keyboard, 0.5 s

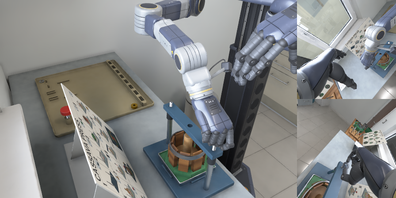R 173 512 499, 2 100 -2, 47 -3 -88, 11, tips 18 28 107, 18 64 108, 6 45 63, -10 42 56, -22 42 51. L 224 254 439, 0 100 0, 99 0 14, 96, tips 15 12 123, 21 -106 124, 4 -106 125, -13 -107 122, -28 -104 102. Base. Camera 725, 0 59 81, 100 1 0

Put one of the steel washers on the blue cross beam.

R> f11 s1 x11
